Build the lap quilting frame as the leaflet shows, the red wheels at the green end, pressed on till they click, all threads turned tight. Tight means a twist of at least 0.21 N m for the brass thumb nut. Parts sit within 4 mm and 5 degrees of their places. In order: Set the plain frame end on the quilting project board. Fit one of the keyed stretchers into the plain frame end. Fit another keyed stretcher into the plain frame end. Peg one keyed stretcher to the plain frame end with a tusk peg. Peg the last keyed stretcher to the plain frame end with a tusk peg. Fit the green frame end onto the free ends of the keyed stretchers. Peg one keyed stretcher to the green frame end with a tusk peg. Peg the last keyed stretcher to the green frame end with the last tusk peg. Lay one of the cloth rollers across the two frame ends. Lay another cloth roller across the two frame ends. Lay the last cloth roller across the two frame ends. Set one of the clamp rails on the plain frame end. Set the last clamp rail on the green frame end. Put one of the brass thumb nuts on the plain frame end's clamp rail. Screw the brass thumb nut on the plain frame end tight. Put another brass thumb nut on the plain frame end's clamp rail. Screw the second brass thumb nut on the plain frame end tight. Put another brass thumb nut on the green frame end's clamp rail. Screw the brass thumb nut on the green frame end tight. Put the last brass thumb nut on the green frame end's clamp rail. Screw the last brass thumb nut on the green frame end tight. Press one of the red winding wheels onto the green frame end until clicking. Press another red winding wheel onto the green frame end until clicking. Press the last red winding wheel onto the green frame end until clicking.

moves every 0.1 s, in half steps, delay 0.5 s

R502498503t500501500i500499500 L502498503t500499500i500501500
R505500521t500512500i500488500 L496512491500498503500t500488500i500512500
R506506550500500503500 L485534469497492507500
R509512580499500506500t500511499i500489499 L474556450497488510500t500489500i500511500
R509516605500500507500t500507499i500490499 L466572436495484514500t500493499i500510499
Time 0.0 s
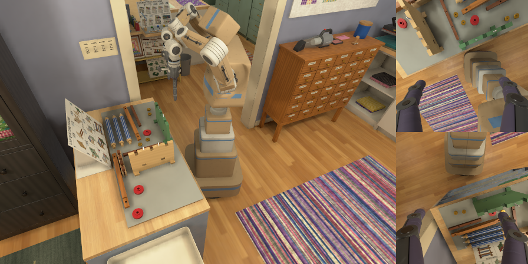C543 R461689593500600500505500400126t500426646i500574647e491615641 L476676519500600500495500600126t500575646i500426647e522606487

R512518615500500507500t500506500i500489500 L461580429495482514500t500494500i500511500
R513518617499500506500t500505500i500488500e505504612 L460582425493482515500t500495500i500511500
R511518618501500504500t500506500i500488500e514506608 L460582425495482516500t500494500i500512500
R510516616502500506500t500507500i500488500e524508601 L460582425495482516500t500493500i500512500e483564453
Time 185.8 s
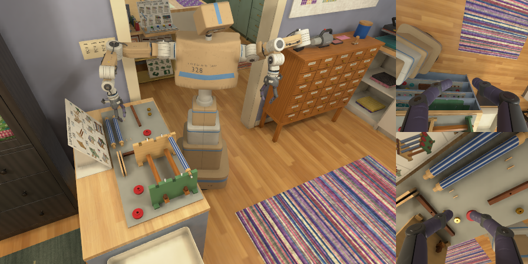C543 R388738531517598496526500597033t500474646i500524646e384654585 L609698532500599483559486420035t500526646i500475647e650626579

R435546520505558486500
R441542518505552489500
R453532514503542493500
R468520511502528496500
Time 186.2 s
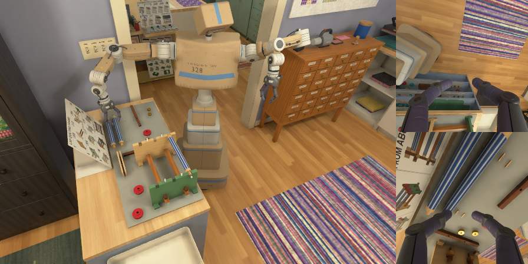C543 R374750535522597490565493575035t500474646i500525646e383659586 L609698532500599483559486420035t500526646i500475647e650626579

R485508506502514499500
hold
hold
R503494500498500501500
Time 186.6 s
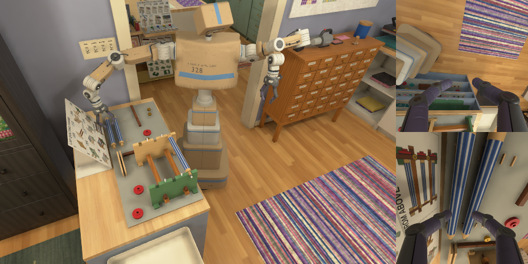C543 R361759538526595485587483546035t500474646i500525646e386668580 L609698532500599483559486420035t500526646i500475647e650626579

hold
R502496503
R502500503
R507512500
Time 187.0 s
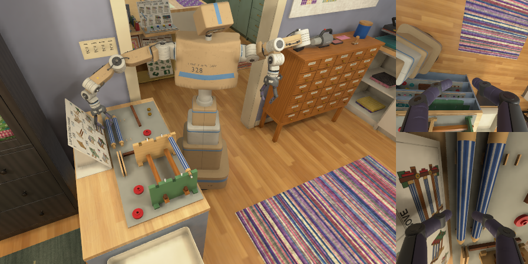C543 R359761538526595484590482540035t500474646i500525646e387670578 L609698532500599483559486420035t500526646i500475647e650626579

R512524496
R514532495
R512534496500502500500
R512530496
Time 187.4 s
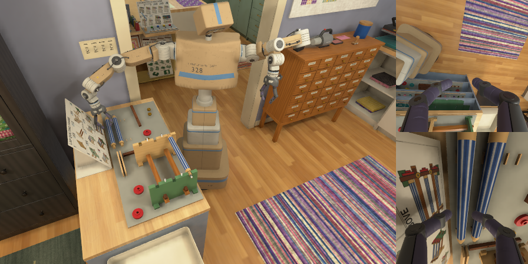C543 R359760538526595483590483540035t500474646i500525646e386670579 L609698532500599483559486420035t500526646i500475647e650626579

R510524497
R506512498
hold
Rt500499500
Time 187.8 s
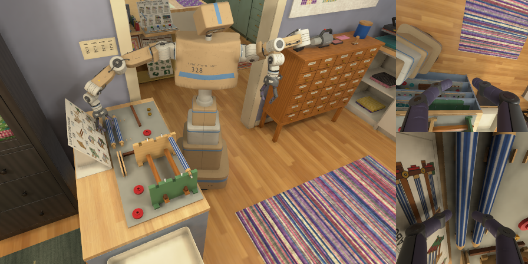C543 R361766537526595483590482540035t500474646i500525646e387673578 L609698532500599483559486420035t500526646i500475647e650626579

hold
Rt500505500i500495500
Rt500504500
Rt500504500
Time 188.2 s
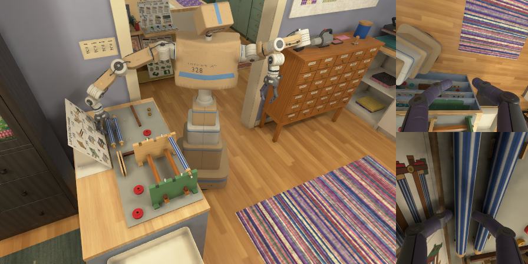C543 R362771536525595483590483539034t500475646i500525646e388677577 L609698533500599483559486420035t500526646i500475647e650626579

Rt500505500i500495500
Ri500501500
Rt500505500i500501500
Rt500510496i500483494
Rt500520491i500466484
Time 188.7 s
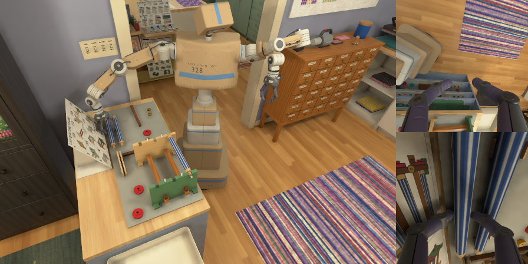C543 R362771536525595483590483539028t500477646i500522647e388677577 L609698532500599483559486420035t500526646i500475647e650626579

R504492502t500528485i500455473
R504472502t500522489i500464481
R505450504498496501500t500516493i500473488
R517438503496480505500t500511495i500480492
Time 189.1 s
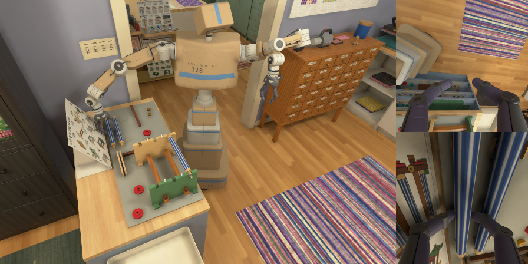C543 R362771536525595483590483539025t500481646i500523647e388677577 L609698532500599483559486420035t500526646i500475647e650626579

R530436500496462508500t500513495i500477491
R542446499495448514500t500517493i500473488
R549458499493438515500t500520491i500470485
R550466498493434515500t500523489i500466482
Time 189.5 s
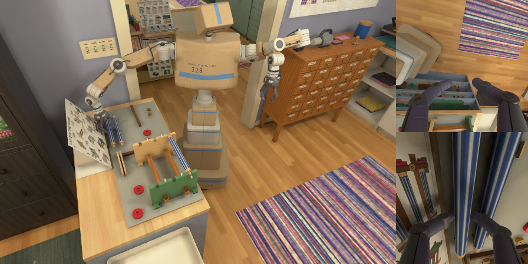C543 R362767536525595483590483540021t500481645i500519646e386673579 L609698532500599483559486420035t500526646i500475647e650626579

R549468499495434514500t500526487i500462478
R549466499497436512500t500528485i500459475
R550466498497434512500
R550466498495434511500
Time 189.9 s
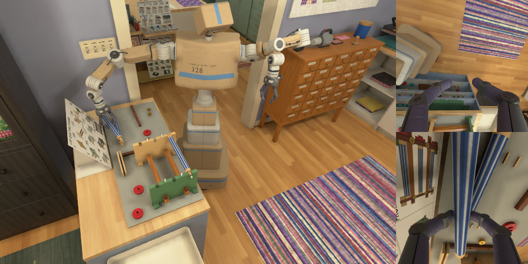C543 R370756536522597487572493569022t500481645i500519646e383664586 L609698532500599483559486420035t500526646i500475647e650626579

R552466500497434510500t500527486
R552466500499432508500
R549466499500432507500
R549468499502434506500e510478473
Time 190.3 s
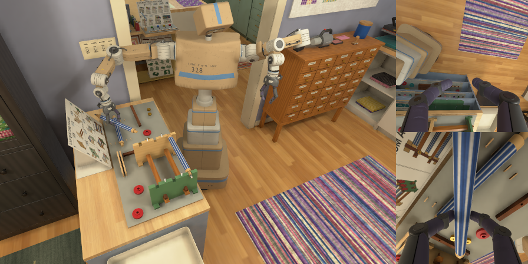C543 R378751536517598493537500593021t500482645i500519646e382662588 L609698532500599483559486420035t500526646i500475647e650626579

R549468499502436506500
R549466499502434506500
R550466498504432505500e515468467
R549466496504434502500e519464464
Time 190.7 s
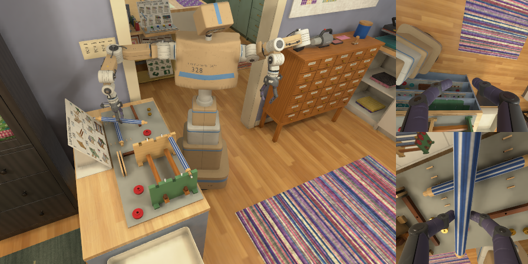C543 R390744535512599499482503598021t500482645i500519646e383659586 L609698532500599483559486420035t500526646i500475647e650626579

R550466498504434502500e525460460
R549468499506434501500e526460461
R549466499507432500500e532454459
R547466500507434500500e535458460
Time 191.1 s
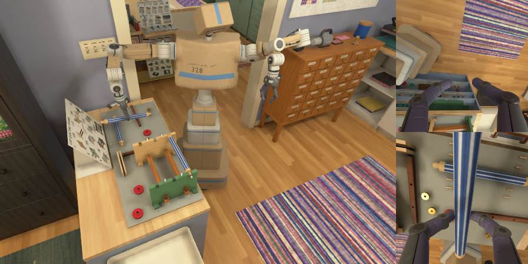C543 R399738535506600505438500579021t500482645i500519646e385653581 L609698532500599483559486420035t500526646i500475647e650626579

R549466499509434499500e536460461
R549468499509436499500e542458459
R549468499510434497500e548456460
R544468500509438496500
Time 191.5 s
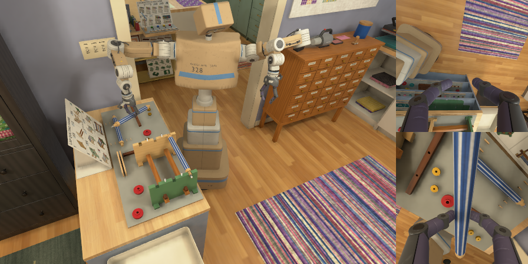C543 R409731534501599510409497540021t500482645i500519646e390645573 L609698532500599483559486420035t500526646i500475647e650626579

R542470499511442495500e545466470
R533476501509456496500e543468474
R523484501506468498500e533476481
R513490501e517488490
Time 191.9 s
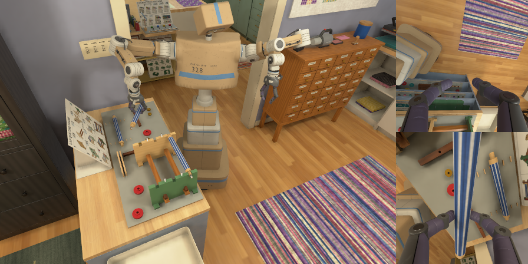C543 R419725534495599516400496493021t500482645i500519646e399636566 L609698532500599483559486420035t500526646i500475647e650626579

hold
R500498503500500500500
hold
hold
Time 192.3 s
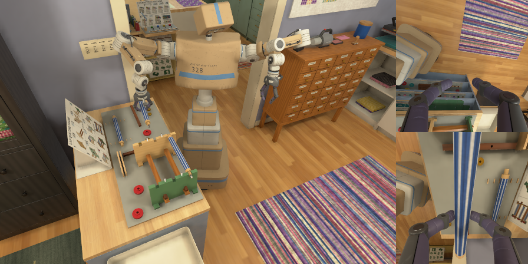C543 R426721533492598520407500462021t500482645i500519646e405631562 L609698532500599483559486420035t500526646i500475647e650626579

B503501500
B508504500
B514507500
B519509500
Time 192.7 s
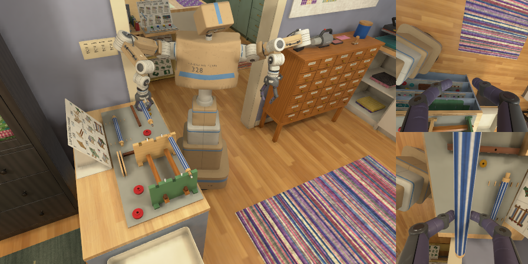C543 R427720533491598520409500458021t500482645i500519646e407629561 L609698532500599483559486420035t500526646i500475647e650626579

B525511500
B530514500
B534516500
R501496502 B538517500
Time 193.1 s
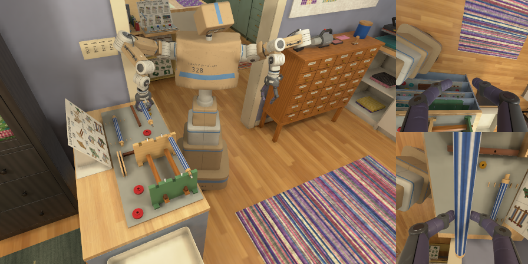C543 R428720532491598520409500458021t500482645i500519646e408629559 L610698531500599483559486420035t500526646i500475647e651625577

B542519500
B544520500
B546521500
B549523500
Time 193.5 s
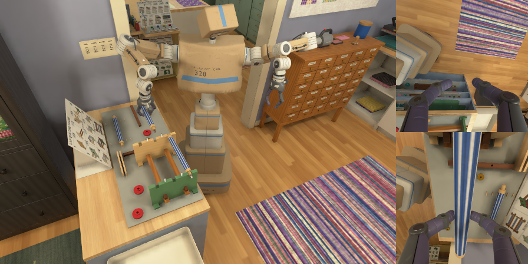C543 R433720520491598520409500458021t500482645i500519646e413629549 L615698519500599483559486420035t500526646i500475647e655625567

B548523500
B549523500
B548522501
B546521501
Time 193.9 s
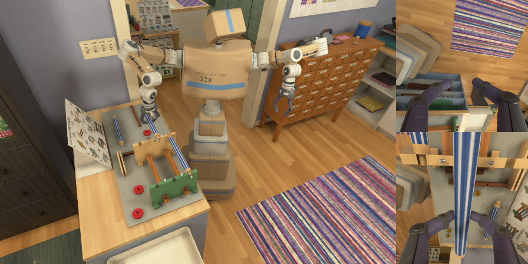C543 R442720500491598520409500458021t500482645i500519646e422629527 L624698499500599483559486420035t500526646i500475647e665625545

B544520500
B539518500
B536516500
B533515500
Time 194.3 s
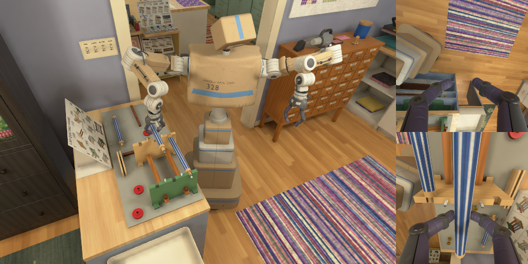C543 R450720482491598520409500458021t500482645i500519646e429629512 L633699481500599483559487420035t500526646i500475647e672626530

B527513500
B522510500
B517507500
R510498497500500500500t500526487i500458474 B513506499
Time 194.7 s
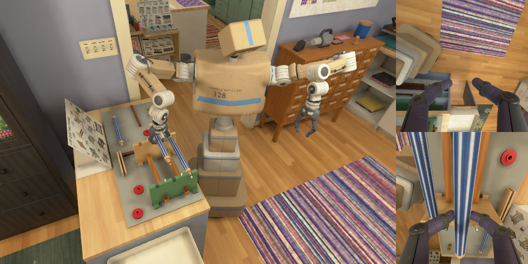C543 R459720462491598520409500458021t500482645i500519646e439629490 L641698461500599483559486420035t500526646i500475647e682626508

hold
hold
R504498499 L506502498
hold
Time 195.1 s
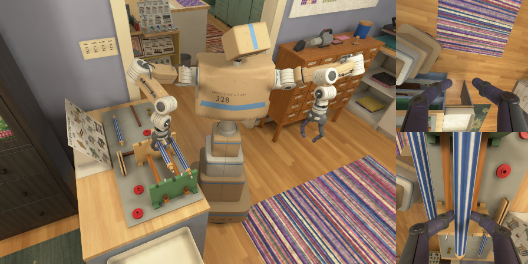C543 R461720454491598520409501458021t500482645i500519646e443629482 L643697454500598483559486420035t500526646i500475647e686626500

hold
hold
hold
hold
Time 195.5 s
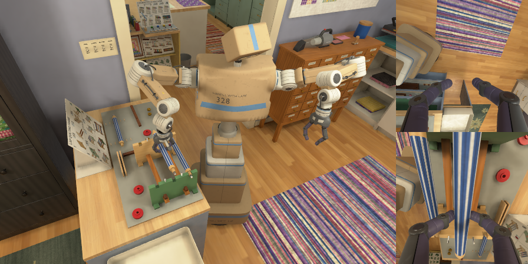C543 R463720451491598520409500458021t500482645i500519646e446628477 L646698451500599483559486420035t500526646i500475647e688627497

R502516499498500504500 L503502498
R502532499496498505500
R503540498
R502536496498500501500
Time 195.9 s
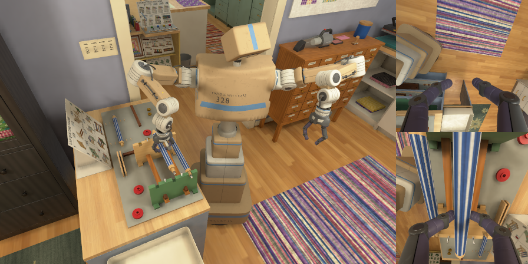C543 R463720451491598520409500458021t500482645i500519646e446629477 L646698451500599483559486420035t500526646i500475647e688627497

R500524497
hold
hold
R503500498
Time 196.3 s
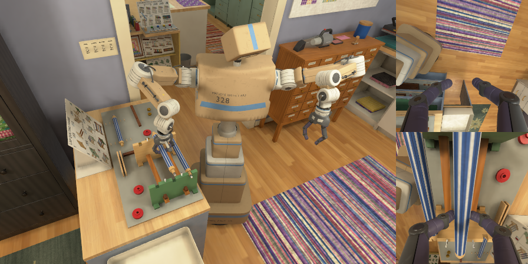C543 R463724452489598518410498457021t500482645i500519646e446630476 L646698451500599483559486420035t500526646i500475647e688627497

L505502496
hold
R505500496
R505502494
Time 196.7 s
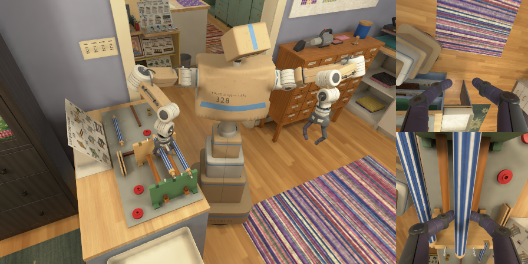C543 R463728451489598518410497457021t500482645i500519646e446633475 L646698451500599483559486420035t500526646i500475647e688627497

R504502492
R504502495
hold
R503500498
hold
R502502496
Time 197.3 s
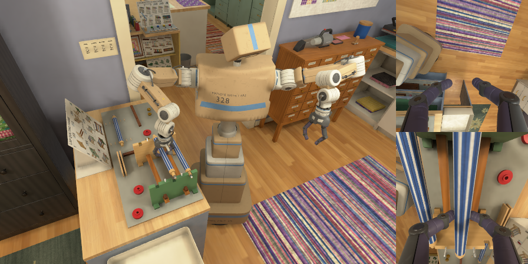C543 R463729451489598518410497457021t500482645i500519646e446633474 L646698451500599483559486420035t500526646i500475647e688627497

R503506498
R502510499497500500500
R502510499496500498500
R502512499496500498500
R503512498
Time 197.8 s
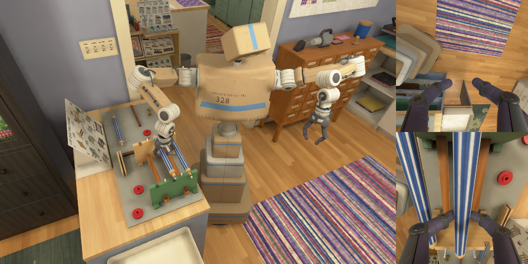C543 R463729451489598518410497457021t500482645i500519646e446633474 L646698451500599483559486420035t500526646i500475647e688627497

R502512499497500500500
R501508502497500500500
R501504504
R501502502
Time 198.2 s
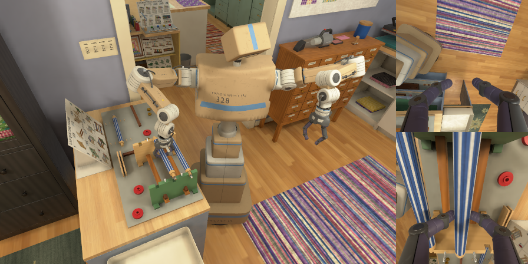C543 R463731451490598516410497457021t500482645i500519646e445634474 L646698451500599483559486420035t500526646i500475647e688627497

R502502499
R502506499503500500500
R503508498506500501500
R503510498508500504500
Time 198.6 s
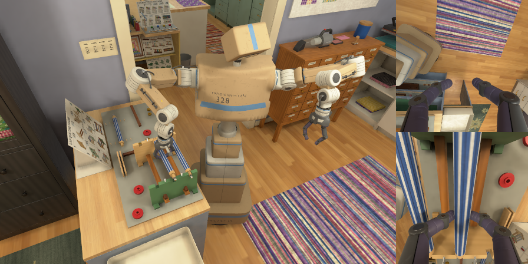C543 R463733451490599514410497457021t500482645i500519646e443636475 L646698451500599483559486420035t500526646i500475647e688627497

R502510496508500504500
R503512498508500504500
R503510498505500504500
R503508498504500502500
